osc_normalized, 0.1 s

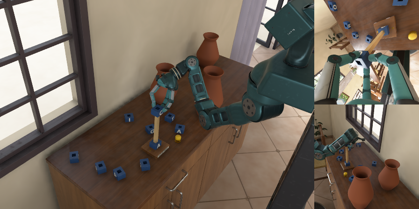R 511 -68 252, -5 57 -82, -83 -48 -29, 32, tips 0 -28 153, 12 7 149, -27 16 153. Base. Camera -46 841 1094, 42 -67 -61, -82 -56 5

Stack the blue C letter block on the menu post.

[0.000, 0.001, -0.050, 0.000, 0.000, 0.000, 0.77, 0.000, 0.000, 0.000, 0.000, 0.000, 0.000, 0.000, 0.000, 0.000, 0.000, 0.000, 0.000]
